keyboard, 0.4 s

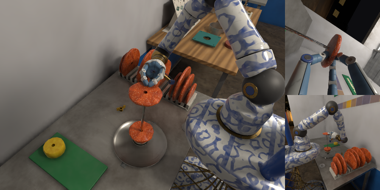R 52 439 489, -27 -9 -96, 4 -100 8, 4, tips 0 -18 146, 5 4 146, -6 3 146. Base. Camera 767, 5 71 70, 100 -7 0

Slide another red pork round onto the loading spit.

> f4 s2 i8 l2 z8
